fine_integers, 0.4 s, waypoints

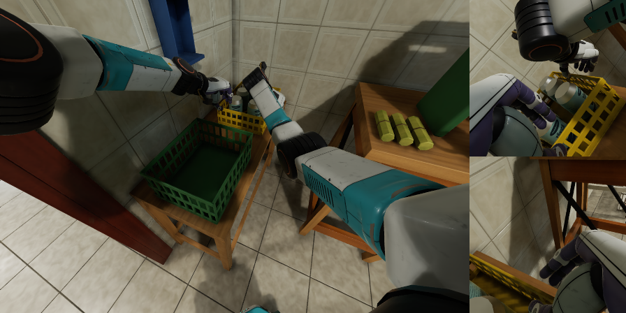R 753 -441 119, 66 -23 -71, -53 -82 -22, 29, tips 15 25 122, 21 70 123, 4 69 123, -12 71 120, -27 72 108. L 714 -199 187, 24 -26 -94, -37 87 -33, 29, tips 15 -25 122, 21 -70 123, 4 -70 123, -12 -70 120, -27 -72 108. Camera 169 -29 509, 63 -24 -74, -36 -93 0
75296,-44068,11879,27480,-9398,11881,2913,1546,2538,12199,2117,6959,12313,406,6944,12278,-1240,7056,11977,-2741,7172,10770,71350,-19891,18663,-6191,28567,-4553,2923,1539,-2541,12198,2119,-6963,12313,406,-6966,12284,-1242,-6979,11969,-2740,-7194,10758

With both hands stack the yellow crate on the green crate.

76496,-45226,8155,27483,-9397,11902,2915,1536,2541,12203,2114,6926,12319,408,6939,12268,-1243,7069,11979,-2739,7177,10769,71349,-19878,18676,-6190,28569,-4555,2922,1535,-2544,12202,2116,-6929,12319,408,-6942,12292,-1244,-7041,11972,-2742,-7228,10775
